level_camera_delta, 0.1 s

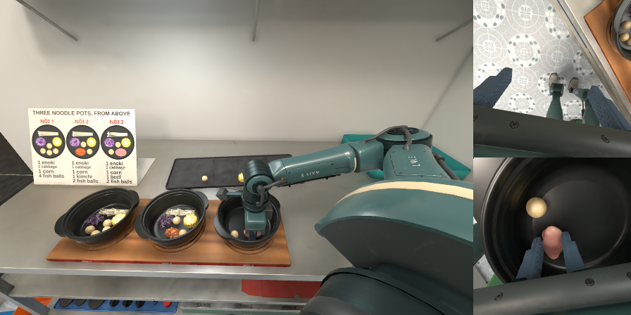R 44 483 319, -1 100 1, 1 -1 100, 27. L -499 283 128, 0 100 0, 79 0 62, 110. Base. Head -38 35. Camera 525, 0 57 82, 100 0 0

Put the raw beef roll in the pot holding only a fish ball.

R500506500500500500496 L500500500
